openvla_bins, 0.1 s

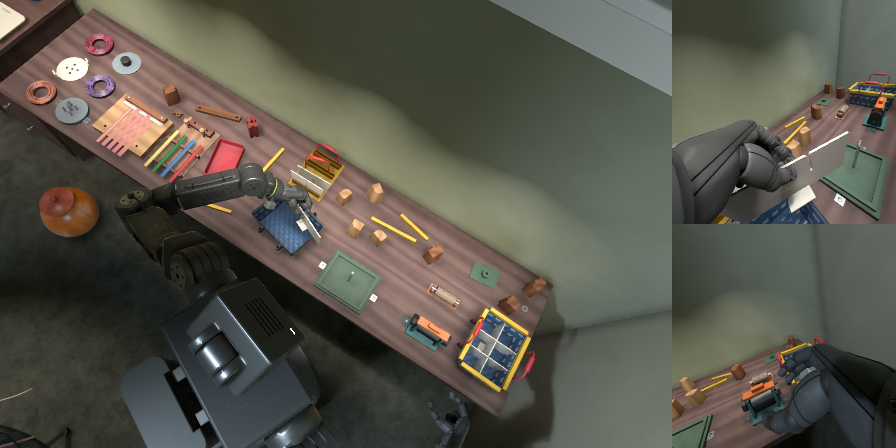R 267 445 1043, -32 -53 78, 94 -27 20, 46, tips 13 10 105, 20 68 106, 5 69 105, -8 34 56, -18 33 50. L -94 -29 1233, 22 72 66, -87 45 -21, 0, tips 13 -33 104, 20 -45 105, 6 -44 105, -8 -35 47, -18 -35 43. Base. Camera 1370, 10 -36 -93

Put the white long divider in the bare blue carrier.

128 128 128 128 128 128 144 128 128 128 128 128 128 128 128 128 128 128 128 128 128 128 118 125 139 134 122 120 1 128 128 128 128 128 128 128 128 128 128 128 128 128 128 128 128 128 128
